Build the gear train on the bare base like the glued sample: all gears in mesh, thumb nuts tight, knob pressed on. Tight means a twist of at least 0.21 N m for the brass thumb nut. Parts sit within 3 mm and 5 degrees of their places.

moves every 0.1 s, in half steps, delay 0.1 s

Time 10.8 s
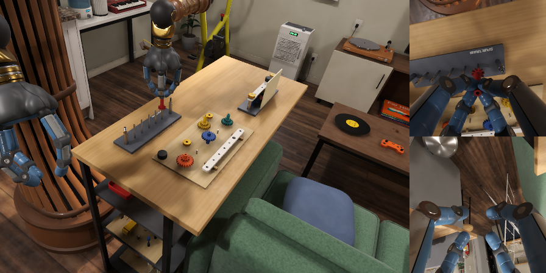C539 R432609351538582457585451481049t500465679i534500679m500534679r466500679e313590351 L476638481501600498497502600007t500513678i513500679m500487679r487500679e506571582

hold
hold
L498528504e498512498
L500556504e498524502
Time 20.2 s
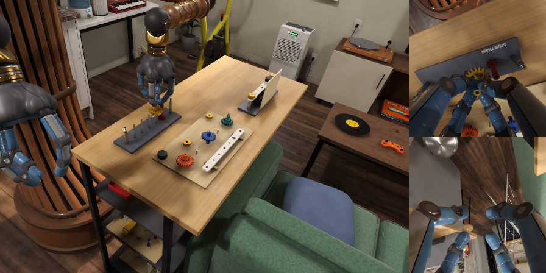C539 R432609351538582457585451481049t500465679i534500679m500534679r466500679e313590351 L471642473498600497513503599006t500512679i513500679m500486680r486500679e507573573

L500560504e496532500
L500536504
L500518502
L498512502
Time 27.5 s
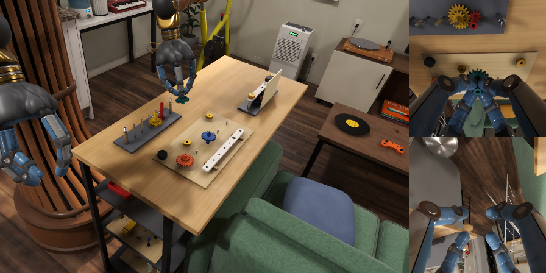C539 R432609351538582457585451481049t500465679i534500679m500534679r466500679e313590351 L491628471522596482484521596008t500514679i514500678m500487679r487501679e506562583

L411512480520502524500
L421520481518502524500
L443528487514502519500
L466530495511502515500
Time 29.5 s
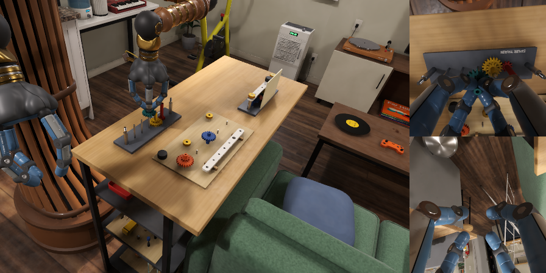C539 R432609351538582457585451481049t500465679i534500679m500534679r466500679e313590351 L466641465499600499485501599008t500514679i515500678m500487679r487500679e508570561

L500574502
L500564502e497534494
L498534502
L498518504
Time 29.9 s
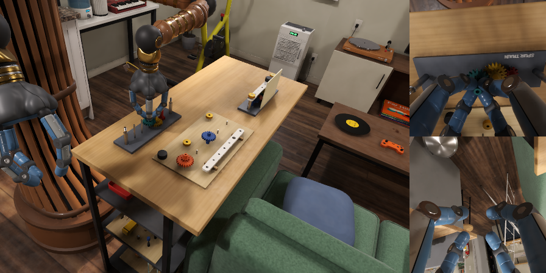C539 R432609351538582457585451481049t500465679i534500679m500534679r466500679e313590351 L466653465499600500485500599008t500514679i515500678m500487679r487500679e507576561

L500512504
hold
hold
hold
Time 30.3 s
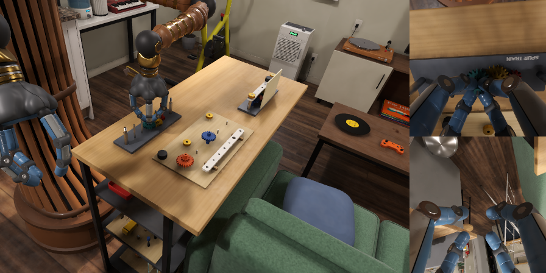C539 R432609351538582457585451481049t500465679i534500679m500534679r466500679e313590351 L466656465499600499485501599008t500514679i515500678m500487679r487500678e507578561

Lt500494497i492501496m500510495r509499495
L498498502t500498499i497500499m500503499r503500499
Lt500501500i501500500m500499500r499500500
L500494502t500501500m500499500r499500500
L500482502t500502499i502500499m500498499r498500499
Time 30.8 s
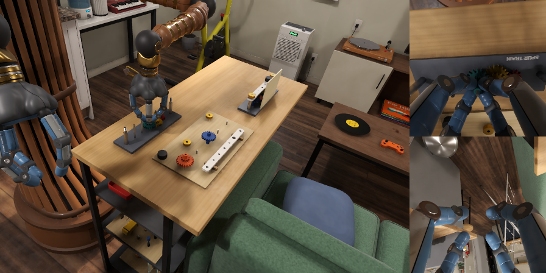C539 R432609351538582457585451481049t500465679i534500679m500534679r466500679e313590351 L466655465499600499485501599010t500516679i516500679m500485680r486501679e507577561

L500468504498498498500t500502499i502500499m500498499r498500499
L500450502495498493500t500506500i506500500m500493500r494500500
L502440496487500491500t500509500i509500500m500490500r490500500e503464512
L514448483481500486500e503468514
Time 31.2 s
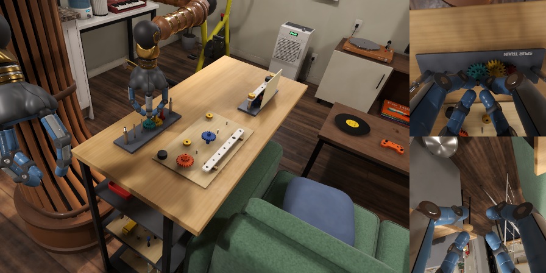C539 R432609351538582457585451481049t500465679i534500679m500534679r466500679e313590351 L466647464503600496484504599019t500520679i520500678m500481679r482501678e507574562

L527462470477498484500t500504500
L536474459474498481500i502500501
L538484455474498481500
L538490453474498481500
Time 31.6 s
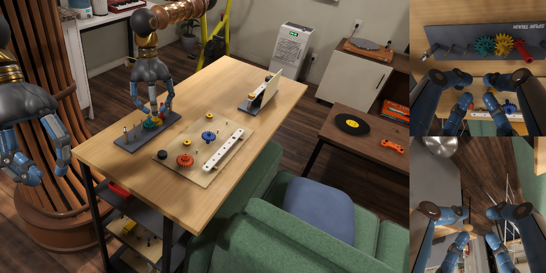C539 R432609351538582457585451481049t500465679i534500679m500534679r466500679e313590351 L473639456515597479485523596031t500526679i526500679m500475679r475501678e508570564

L538494453474498481500e498516502
L538498453479498486500e499512494
L539500451485498491500e499510486
L541504450496498500500
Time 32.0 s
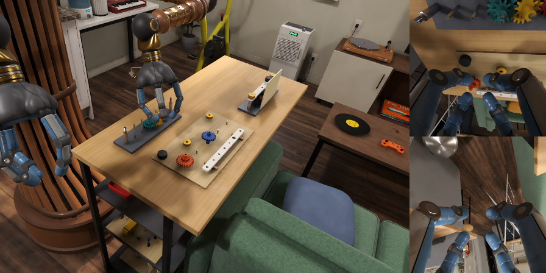C539 R432609351538582457585451481049t500465679i534500679m500534679r466500679e313590351 L482638444526590464487540591032t500526679i526500679m500475679r475501678e508572564

L543504450507498507500
L543506448517498514500
L543508448523498516500
L541512450524498518500e490492417
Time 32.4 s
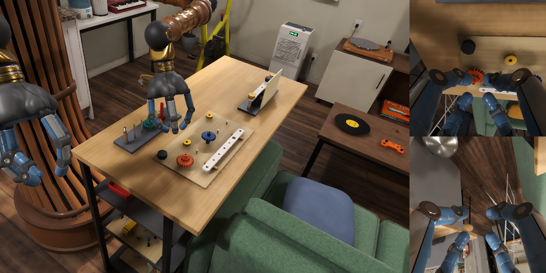C539 R432609351538582457585451481049t500465679i534500679m500534679r466500679e313590351 L492640433520594473483531594032t500526679i526500679m500475679r475501678e507572554

L539516451524498518500e484496410
L536520455524498518500e480500412
L530526463523498516500
L518526476517498512500
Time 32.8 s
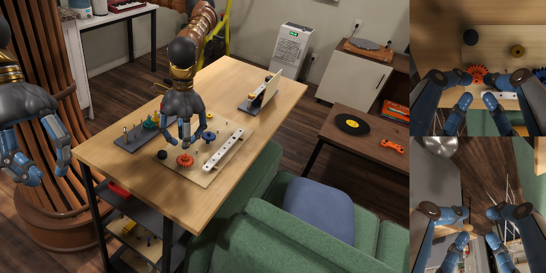C539 R432609351538582457585451481049t500465679i534500679m500534679r466500679e313590351 L500645422506599492479509597032t500526679i526500679m500475679r475501678e504570535

L509522489513500509500
L504512500
hold
L500498504
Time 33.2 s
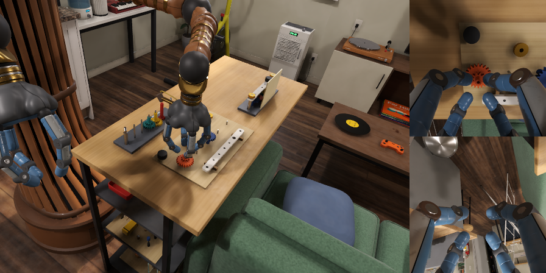C539 R432609351538582457585451481049t500465679i534500679m500534679r466500679e313590351 L502649420499600500478500598032t500526679i526500679m500475679r475501678e501573525

hold
L500502502t500498500i497500500m500503500r502499501
L500516502t500496500i495500500m500505500r504499501
L502528502t500496500i494500500m500505500
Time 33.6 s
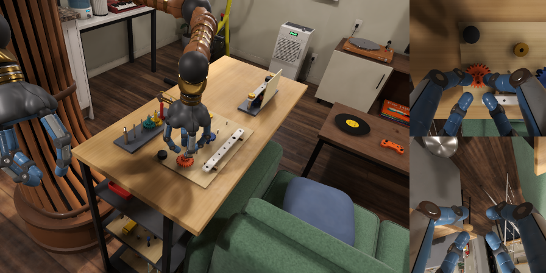C539 R432609351538582457585451481049t500465679i534500679m500534679r466500679e313590351 L502650420500600500478500598029t500525679i525500679m500476679r475500679e501573525

L502528504t500496501i494500500m500505500r506500500
L500522504t500496501i494500500m500505500r506500500
L498512504t500495500i494500500m500506500r506500500
Lt500494499i494500499m500506499r507500499
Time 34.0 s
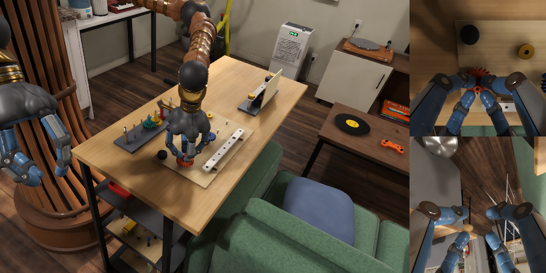C539 R432609351538582457585451481049t500465679i534500679m500534679r466500679e313590351 L502656420500600500478500598018t500520680i518500680m500482679r482500680e500577525

Lt500494499i494500499m500506499r507500499
Lt500495500i498500499m500501500r502500499
Lt500499499i495500497m500503498r505500497
Lt500496497i491500495m500508496r509500495
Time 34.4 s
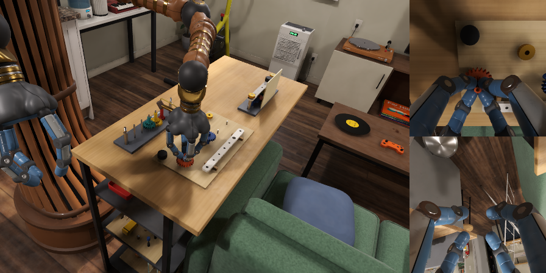C539 R432609351538582457585451481049t500465679i534500679m500534679r466500679e313590351 L502656420500600500478500598010t500514680i515500680m500485680r485500680e500577525

L500488502t500494495i488500493m500513492r513500493
L498476502t500493496m500513493e499484492
L498460504t500493496m500512493e501476494
L498454504i489499494e500478496
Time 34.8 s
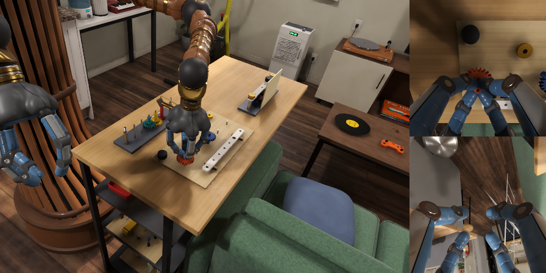C539 R432609351538582457585451481049t500465679i534500679m500534679r466500679e313590351 L502652420500600500478500598008t500514678i514501678m500486678r486500679e500575525

L500468502
hold
hold
L497482506494502495500
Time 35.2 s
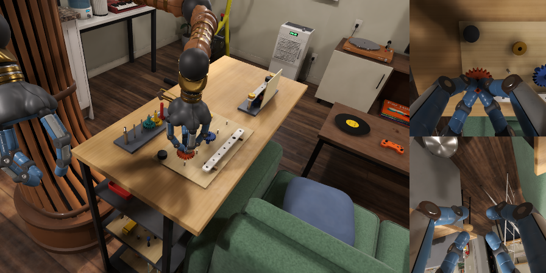C539 R432609351538582457585451481049t500465679i534500679m500534679r466500679e313590351 L502647420500600500478500598007t500514678i513500678m499487678r486501679e501572525

L491462511487502491500
L482448520481504486500i490501495r512498494
L471446529477506484500e518478562
L462450537475506484500e518480570
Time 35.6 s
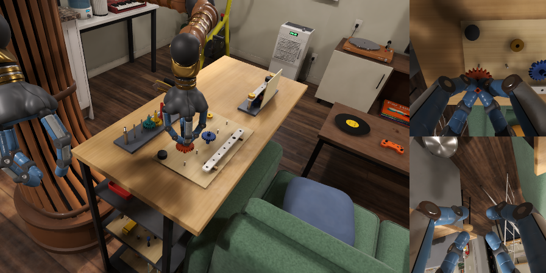C539 R432609351538582457585450481049t500465679i534500679m500534679r466500679e313590351 L500639422508599489481513597007t500514678i513500679m499487678r487501679e503569532

L456458540475504484500e515484572
L452468544475504484500
L450472546477506484500
L449478548483506486500
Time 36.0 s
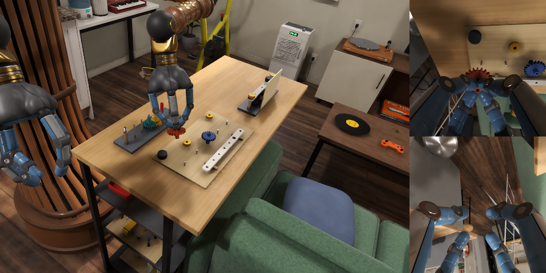C539 R432609351538582457585450481049t500465679i534500679m500534679r466500679e313590351 L491630430521593470488533594007t500514678i514500679m500487678r487501679e507565549

L449484548489504491500i489502494m501511493r511497493e504498539
L449488548500504498500e500488518
L450490546514506505500e500480502
L448494543521506512500e499482488
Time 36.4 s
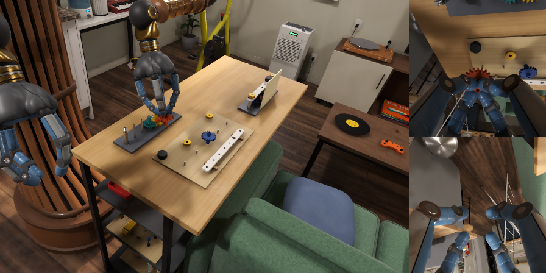C539 R432609351538582457585450481049t500465679i534500679m500534679r466500679e313590351 L480627440525590465493538592007t500514678i514500679m500487678r487500678e508564558

L448498543525504514500e498482480
L450502544529504515500
L452510544529506517500
L456516540529506517500
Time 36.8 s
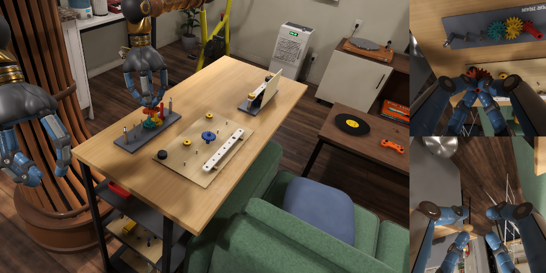C539 R432609351538582457585451481049t500465679i534500679m500534679r466500679e313590351 L468627450515597481494520598007t500514678i514500679m500487678r487499678e507560555

L461522535527504517500m501511494r510499494
L474526522523504514500
L487524513517502512500
L493514507
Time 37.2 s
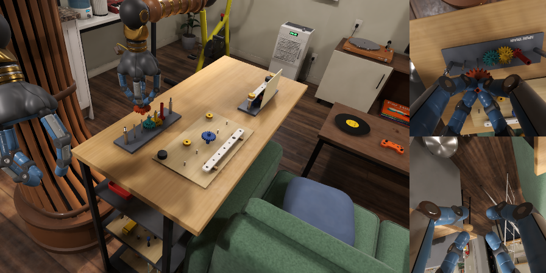C539 R432609351538582457585451481049t500465679i534500679m500534679r466500679e313590351 L461633456504600498496502600007t500514678i514500679m500487678r487499678e507562550

L498504504
hold
hold
L500506502502506502500e500498498
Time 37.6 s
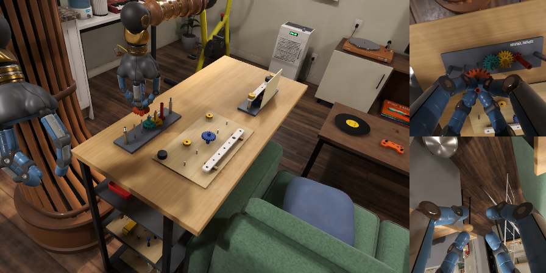C539 R432609351538582457585451481049t500465679i534500679m500534679r466500679e313590351 L460634456502600500496500600007t500514678i514500679m500487678r487499678e507563549

L502514502502510504500
L502516502501510506500
L500516504501508506500
Lt500493496r510500495
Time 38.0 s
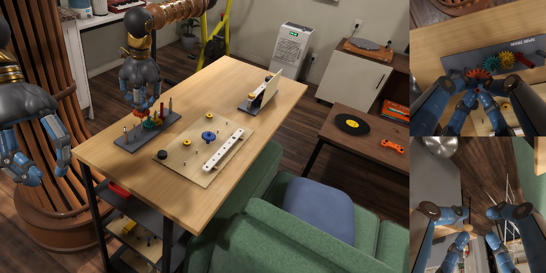C539 R432609351538582457585451481049t500465679i534500679m500534679r466500679e313590351 L460637456498600501502499600007t500514678i514500679m500487678r487499678e507564549

L500502502500502500500
hold
hold
L498500502498500498500
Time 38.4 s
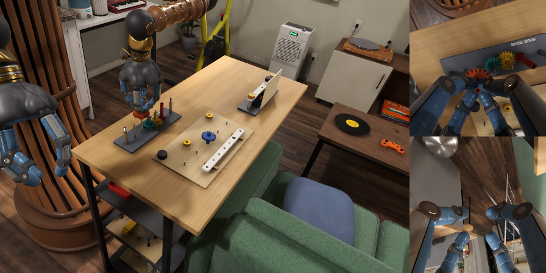C539 R432609351538582457585451481049t500465679i534500679m500534679r466500679e313590351 L460638456498600502504498600007t500514678i514500679m500487678r487500678e507566549

L498502504
L500508504
L500512504
hold
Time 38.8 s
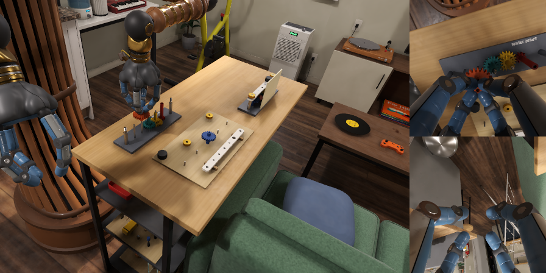C539 R432609351538582457585451481049t500465679i534500679m500534679r466500679e313590351 L460639456499600501504499600007t500514678i514500679m500487678r487500678e507566549

hold
hold
L500538502500502500500
L500574502
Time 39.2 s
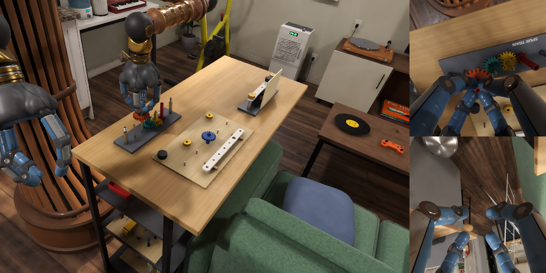C539 R432609351538582457585451481049t500465679i534500679m500534679r466500679e313590351 L460641456499600501504499600007t500514678i514500679m500487678r487500679e507567549

L498564504e498532498
L498534504e498514498
L498518504
L498512502
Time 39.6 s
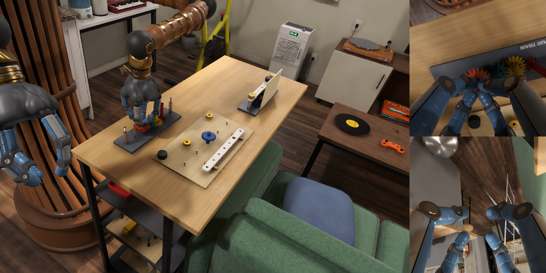C539 R432609351538582457585451481049t500465679i534500679m500534679r466500679e313590351 L460653456498600502505498600007t500514678i514500679m500487678r487500679e507574549

L500506502
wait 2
Lt500496498i495501498m501505498r505500498
L500498504t500501500i499500500m500501500r501500500
Li501500500m500499500r499500500
L500494502t500502499i501500499m500499499r498500499
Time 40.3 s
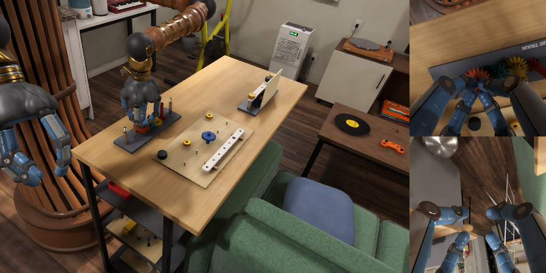C539 R432609351538582457585451481049t500465679i534500679m500534679r466500679e313590351 L460654456499600501505499600009t500515678i514500679m500486678r486500679e506575549

L500482502i502500499m500498499r498500499
L500466502498500498500t500503500i503500500m500497500r497500500
L506450503493500493500t500508501i510500500m500491500r491500500
L516442503487496489500t500508501m500491501r491500500e504460520
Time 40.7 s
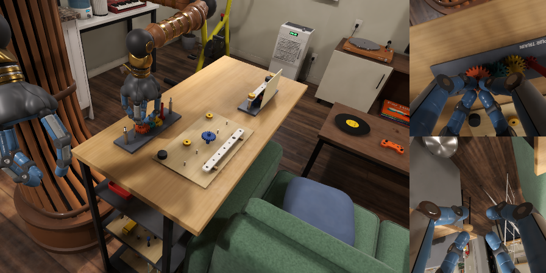C539 R432609351538582457585451481049t500465679i534500679m500534679r466500679e313590351 L461650456499600501505499600013t500517677i516500678m500484678r484500678e507573549

L534452503480494482500e505464537
L552468503474494478500m500496501r496500501
L562478502472492477500
L564486500472492479500t500501500
